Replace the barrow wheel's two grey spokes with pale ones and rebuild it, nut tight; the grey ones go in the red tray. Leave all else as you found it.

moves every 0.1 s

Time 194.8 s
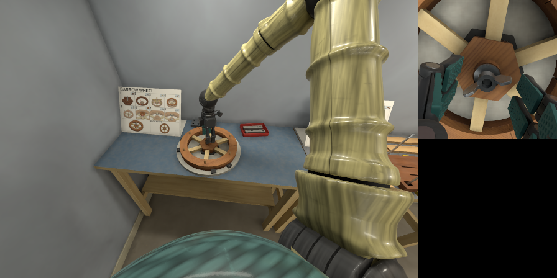C543 R497638405500600500538500407068e561492354 E476543

R499500500500442500500
R499500499500443500500e537527512
R499500499500444501500
R500500500500444501500
R500501500500444500500
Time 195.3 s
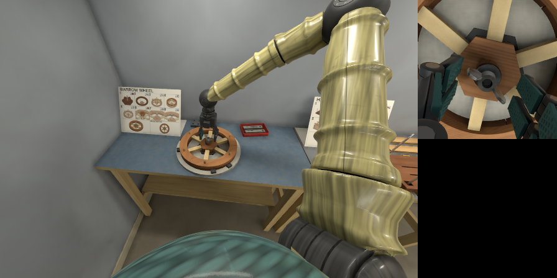C543 R497638405500600500599500490068e580505359 E476543

R499500499500445500500
R499500499500446500500e520522507
R499500500500446500500
R500500500500450500460
R499500500500469500460
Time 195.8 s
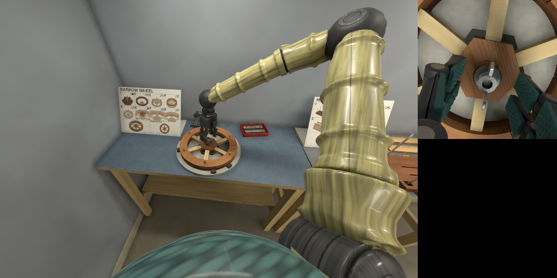C543 R497638405500600500565500576052e589516362 E476543

R499500499500489500460
R499499499500499500460
Re503503500
hold
R500499499500504500500
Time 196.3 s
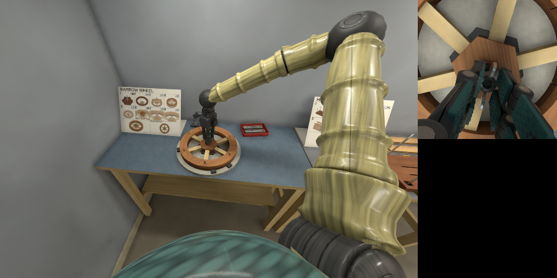C543 R497638405500600500563500577018e590517363 E476543

R499499499500523500500
R499499499500543500500
R499499499500552500500e484483496
R499499499500554500500
R500499499500555500500
